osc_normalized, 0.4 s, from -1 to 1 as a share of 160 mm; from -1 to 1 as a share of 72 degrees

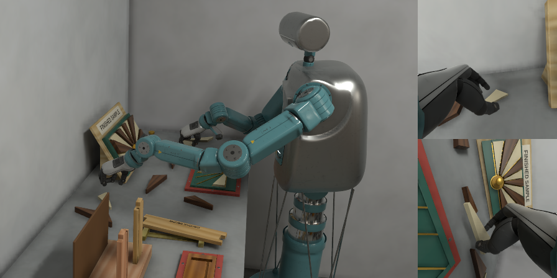R 518 -206 831, 16 -52 -84, 96 28 1, 18, tips 15 21 125, 15 65 125, 6 44 63. L 712 246 835, 17 -43 -89, -92 -39 1, 24, tips 15 -20 124, 15 -73 125, 7 -44 74. Base. Camera 292 1653 1529, 7 -94 -34, -99 -10 7

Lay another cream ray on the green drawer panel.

[-0.551, 0.035, -0.033, -0.009, -0.003, 0.108, 0.93, 0.002, 0.006, -0.001, 0.000, 0.000, 0.000, 0.000, 0.006, -0.002, 0.113, 0.033, -0.142, -0.046, -0.030, 0.138, 0.52, 0.000, 0.000, 0.000, 0.000, 0.000, 0.000, 0.000, 0.000, 0.000, 0.000, 0.000, 0.000]
